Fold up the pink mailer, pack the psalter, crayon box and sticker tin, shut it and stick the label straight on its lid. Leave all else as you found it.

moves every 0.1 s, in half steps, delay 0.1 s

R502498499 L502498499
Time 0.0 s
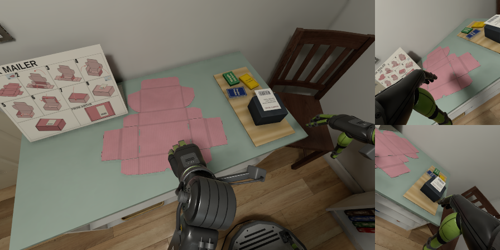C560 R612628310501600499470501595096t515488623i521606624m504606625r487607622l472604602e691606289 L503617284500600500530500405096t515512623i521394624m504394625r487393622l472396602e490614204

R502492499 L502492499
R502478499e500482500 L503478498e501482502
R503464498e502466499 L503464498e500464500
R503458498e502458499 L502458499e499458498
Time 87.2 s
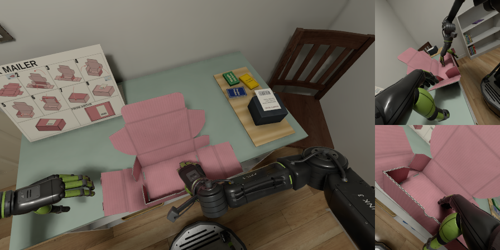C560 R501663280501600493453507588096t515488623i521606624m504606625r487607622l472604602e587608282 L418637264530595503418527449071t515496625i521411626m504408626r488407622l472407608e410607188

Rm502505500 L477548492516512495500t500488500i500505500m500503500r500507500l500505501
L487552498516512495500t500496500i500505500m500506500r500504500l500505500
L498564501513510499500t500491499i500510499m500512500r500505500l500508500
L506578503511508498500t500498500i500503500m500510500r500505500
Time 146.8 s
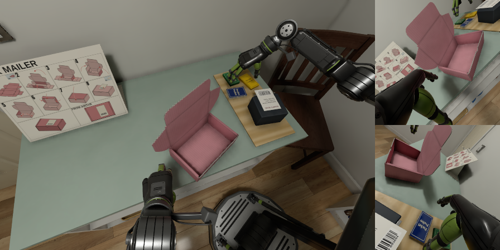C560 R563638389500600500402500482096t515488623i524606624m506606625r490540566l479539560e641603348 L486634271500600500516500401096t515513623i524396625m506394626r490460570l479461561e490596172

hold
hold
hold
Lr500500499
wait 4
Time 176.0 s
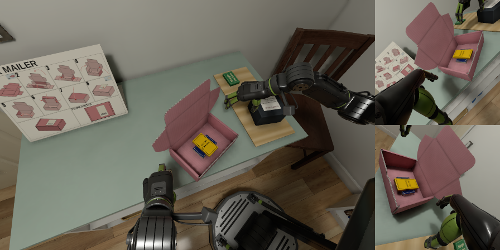C560 R556637351497599511403494524088t515495624i524598626m507598625r490541566l479539559e651619334 L486634271500600500516500401096t515513623i524396625m506394626r490460566l478461560e490597173

R528498553496538500500t500498500i500502500m499502500
R517498557496538500500
R508498562496538500500t500497500i500502500m500502500
R502498563497538502500m500502500
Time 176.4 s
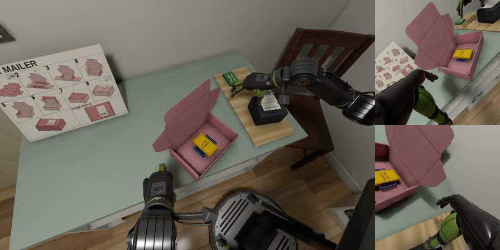C560 R561637363499600508414496552093t515493624i524601626m506600625r490541566l479539559e650619334 L486634271500600500516500401096t515513623i524396625m506394626r490460566l478461560e490597173

R501498562497538502500t500498500i500502500m500503500
R500498560497538502500
R500500560496538500500t500498499i500502499m500503500
R500498563496538500500
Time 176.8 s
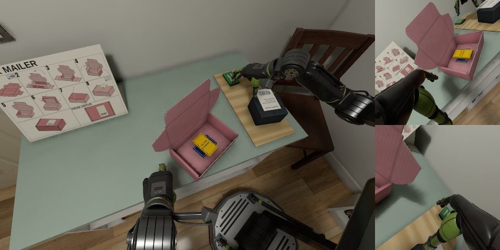C560 R561637377500600504433497574096t515490624i524601626m506603625r490541566l479539559e643619335 L486634271500600500516500401096t515513623i524396625m506394626r490460566l478461560e490597173

R500498563497538502500t501498500i500504499m500502500
R498498564498536501500
R499500570497530499500i500505498m500501500
R499500582498518501500t500499500
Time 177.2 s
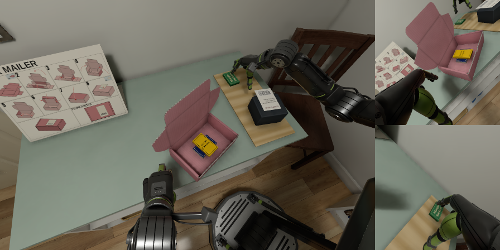C560 R561637391500600501456500590096t515489623i524603625m506606625r490541566l479539559e634617338 L486634271500600500516500401096t515513623i524396625m506394626r490460566l478461560e490597173

R498498589501508502500
R499498591
R501498569
R500498532
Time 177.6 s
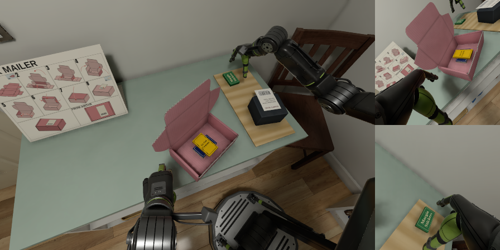C560 R560638409500600500462500593096t515488623i523602626m506606625r490541566l479539559e628611342 L486634271500600500516500401096t515513623i524396625m506394626r490460566l478461560e490597173

hold
R503498498502500499500
R503498498
hold
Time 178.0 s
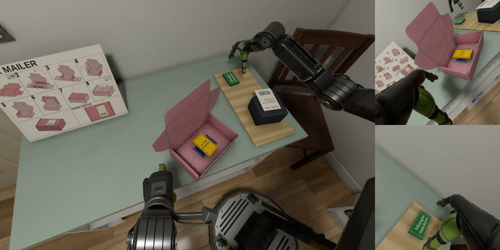C560 R560638413500600500462500593096t515488623i523602626m506606625r490541566l479539559e626609343 L486634271500600500516500401096t515513623i524396625m506394626r490460566l478461560e490597172

R500520500
R497560502
R494584501
R496582500
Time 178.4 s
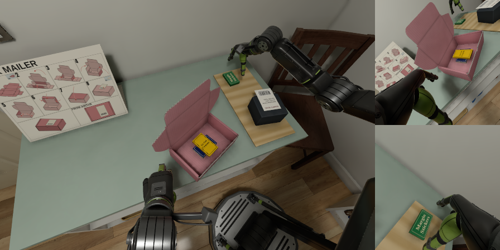C560 R560647413501600500462500593096t515488623i523601626m506606625r490541566l479539559e625612341 L486634271500600500516500401096t515513623i524396625m506394626r490460566l478461560e490597173

R500568500
R502554499
R502534499
hold
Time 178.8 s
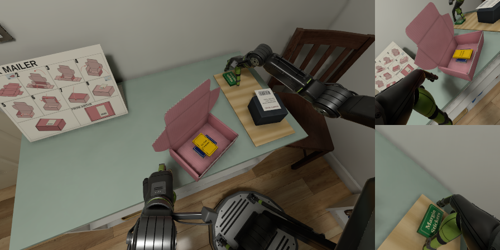C560 R559661414501600500462500592096t515488623i523601626m506606625r490541566l479539559e624615338 L486634271500600500516500401096t515513623i524396625m506394626r490460566l478461560e490597173

R502500499
hold
Rt500511502i500491500m500488500
hold
Rt500514501m500489500
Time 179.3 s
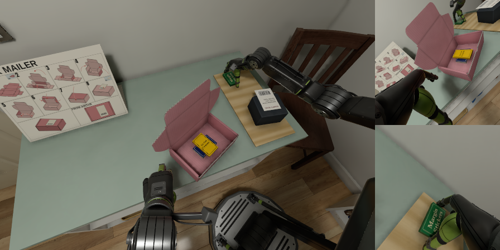C560 R559662414501600500462500593096t515490624i523601626m506604626r490541566l479539559e624615338 L486634271500600500516500401096t515513623i524396625m506394626r490460566l478461560e490597172

Rt500502500i500504499m500501500
Rt500511502i500498501m500497500r500500498l500500499
Rt500521502i499491502m500490500r500500497l501500497
Rt501528501i499487502m500485499
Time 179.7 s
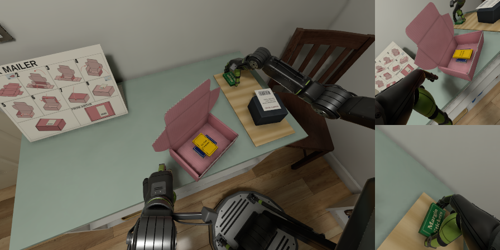C560 R559662414500600500462500593082t515499625i523596626m506596625r490541565l479539559e624615338 L486634271500600500516500401096t515513623i524396625m506394626r490460566l478461560e490597173

Rm500485499r500500497l501501497
R502488499t501527499i499487501m500484499r500500497l501500497
R502470499
R502446499r500500497l500500498
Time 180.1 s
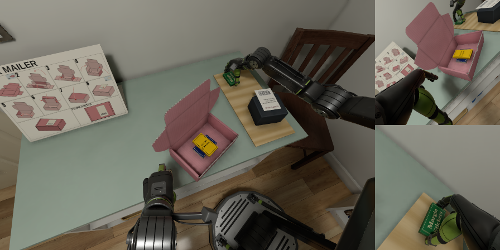C560 R559661414500600500462500592079t515501626i523595626m506595625r490540561l479539555e624615339 L486634271500600500516500401096t515513623i524396625m506394626r490460566l478461560e490597173

R502426499i500487501l500500498
R502416496
R501412497m500485499r500501498l500501498
R502432499
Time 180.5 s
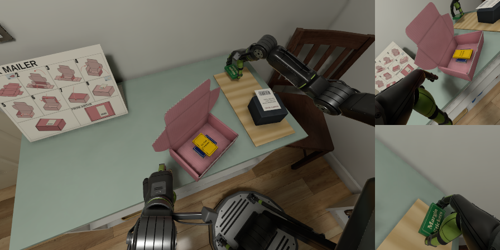C560 R559645413500600501462499593079t515500625i524595626m506595626r490540559l479539553e625611342 L486634271500600500516500401096t515513623i524396625m506394626r490460566l478461560e490597173

R502466499
Rr499501498l500501499
R502498499
hold
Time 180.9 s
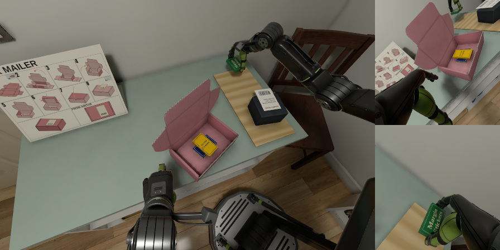C560 R559639414501600500462500593079t515500625i524595626m506595626r490542556l478541551e624610343 L486634271500600500516500401096t515513623i524396625m506394626r490460566l478461560e490597173

hold
hold
R502496499
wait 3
R503496473500482500500
R505496449500466500500e544514495
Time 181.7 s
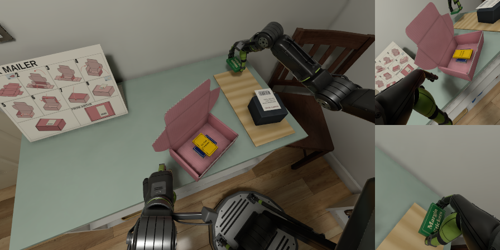C560 R559638411501600500457500590079t515500625i524595626m506595626r490542556l478541551e626610342 L486634271500600500516500401096t515513623i524396625m506394626r490460566l478461560e490597172

R507496440500462500500
R505496441500462500500
R504498440500462500500
R503498441498462501500
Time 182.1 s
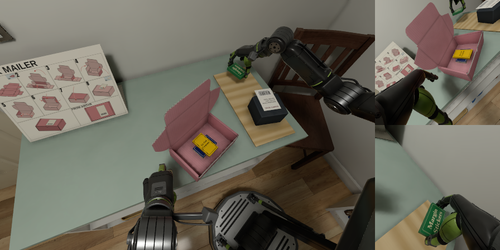C560 R560638399500600501433499574079t515500625i524595626m506595626r490542556l478541551e636613341 L486634271500600500516500401096t515513623i524396625m506394626r490460566l478461560e490597172

R503496441497462499500
R505496441499462498500
R505496441500462500500
R505496441498462501500
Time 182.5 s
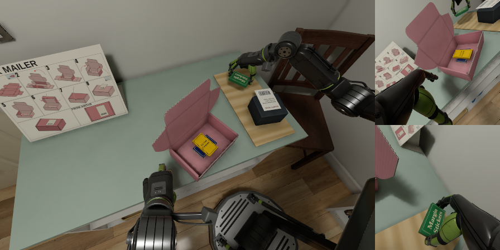C560 R560637386501600501415500552079t515500625i524595626m506595626r490542556l478541551e643614339 L486634271500600500516500401096t515513623i524396625m506394626r490460566l478461560e490597173

R505496441498462501500
R504496442500462500500
R504496442499462498500
R504498440499462498500
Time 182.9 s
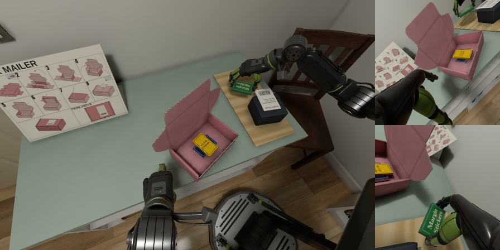C560 R561637373500600501403500525079t515500625i524595626m506595626r490542556l478541551e648614339 L486634271500600500516500401096t515513623i524396625m506394626r490460566l478461560e490597173

R503496441500464500500
R501496442498464501500
R496496442498462501500
R488498444499462498500
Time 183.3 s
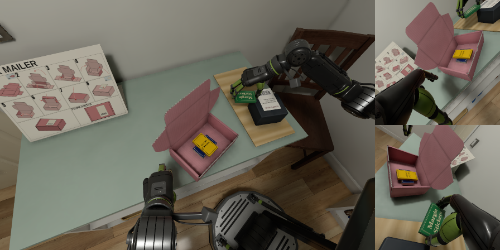C560 R561637360500600501400500497079t515500625i524595626m506595626r490542556l478541551e650614338 L486634271500600500516500401096t515513623i524396625m506394626r490460566l478461560e490597173

R477498449499462498500
R470498453500462500500
R463496457500464500500
R460498459500464500500
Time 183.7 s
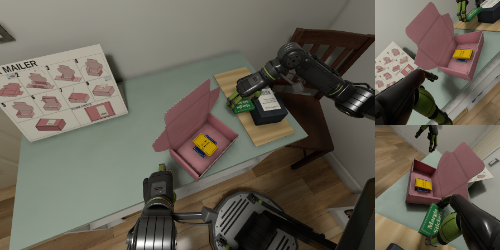C560 R554637350501600501405501468079t515500625i524595626m506595626r490542556l478541551e642615339 L486634271500600500516500401096t515513623i524396625m506394626r490460566l478461560e490597173

R460498459498462501500
R460498459500462500500
R458498460500462500500
R458498460500464500500
